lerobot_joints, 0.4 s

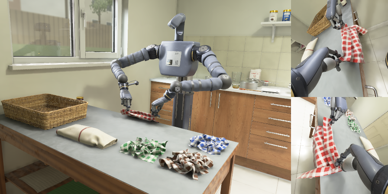R joints 59 46 -85 100 66 -40 0, 514 -119 63, 0 0 -100, 57 82 0, 0, tips 10 50 120, 21 38 121, 6 63 124, -10 42 56, -22 42 51. L joints 48 43 -67 96 73 -50 -22, 513 121 63, 0 0 -100, -43 90 0, 0, tips 18 -64 118, 24 -70 125, 5 -35 116, -10 -42 56, -22 -42 51. Torso joints 756. Base. Camera 1664 813 463, -81 -55 -21, -57 82 4
{"right_j1.pos": 59.4, "right_j2.pos": 46.3, "right_j3.pos": -84.6, "right_j4.pos": 99.6, "right_j5.pos": 66.3, "right_j6.pos": -40.2, "right_j7.pos": -0.1, "right_grip.pos": 0, "right_thumb_x.pos": 9.6, "right_thumb_y.pos": 50.1, "right_thumb_z.pos": 119.8, "right_index_x.pos": 20.5, "right_index_y.pos": 38.1, "right_index_z.pos": 120.7, "right_middle_x.pos": 6.0, "right_middle_y.pos": 63.4, "right_middle_z.pos": 124.0, "right_ring_x.pos": -9.8, "right_ring_y.pos": 42.5, "right_ring_z.pos": 56.0, "right_little_x.pos": -21.9, "right_little_y.pos": 41.7, "right_little_z.pos": 51.1, "left_j1.pos": 47.7, "left_j2.pos": 43.4, "left_j3.pos": -66.9, "left_j4.pos": 96.3, "left_j5.pos": 73.0, "left_j6.pos": -50.4, "left_j7.pos": -22.2, "left_grip.pos": 0, "left_thumb_x.pos": 18.3, "left_thumb_y.pos": -64.1, "left_thumb_z.pos": 118.1, "left_index_x.pos": 24.4, "left_index_y.pos": -69.8, "left_index_z.pos": 125.2, "left_middle_x.pos": 4.8, "left_middle_y.pos": -35.1, "left_middle_z.pos": 116.3, "left_ring_x.pos": -10.4, "left_ring_y.pos": -42.5, "left_ring_z.pos": 56.0, "left_little_x.pos": -21.9, "left_little_y.pos": -41.5, "left_little_z.pos": 51.1, "t1.pos": 756.3, "forward.pos": 0.0, "left.pos": 0.0, "turn_left.pos": 0.0}

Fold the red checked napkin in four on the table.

{"right_j1.pos": 60.7, "right_j2.pos": 42.9, "right_j3.pos": -83.9, "right_j4.pos": 92.4, "right_j5.pos": 71.7, "right_j6.pos": -40.2, "right_j7.pos": -6.3, "right_grip.pos": 0, "right_thumb_x.pos": 19.6, "right_thumb_y.pos": 74.4, "right_thumb_z.pos": 105.5, "right_index_x.pos": 17.1, "right_index_y.pos": 29.9, "right_index_z.pos": 115.6, "right_middle_x.pos": 5.2, "right_middle_y.pos": 47.5, "right_middle_z.pos": 117.0, "right_ring_x.pos": -9.9, "right_ring_y.pos": 42.6, "right_ring_z.pos": 55.7, "right_little_x.pos": -21.6, "right_little_y.pos": 41.7, "right_little_z.pos": 51.0, "left_j1.pos": 49.8, "left_j2.pos": 39.8, "left_j3.pos": -66.2, "left_j4.pos": 88.8, "left_j5.pos": 76.2, "left_j6.pos": -51.4, "left_j7.pos": -27.2, "left_grip.pos": 0, "left_thumb_x.pos": 20.8, "left_thumb_y.pos": -84.7, "left_thumb_z.pos": 104.1, "left_index_x.pos": 21.6, "left_index_y.pos": -49.5, "left_index_z.pos": 119.4, "left_middle_x.pos": 4.8, "left_middle_y.pos": -34.8, "left_middle_z.pos": 116.2, "left_ring_x.pos": -10.1, "left_ring_y.pos": -42.1, "left_ring_z.pos": 56.1, "left_little_x.pos": -21.4, "left_little_y.pos": -41.0, "left_little_z.pos": 51.6, "t1.pos": 756.3, "forward.pos": 0.0, "left.pos": 0.0, "turn_left.pos": 0.0}
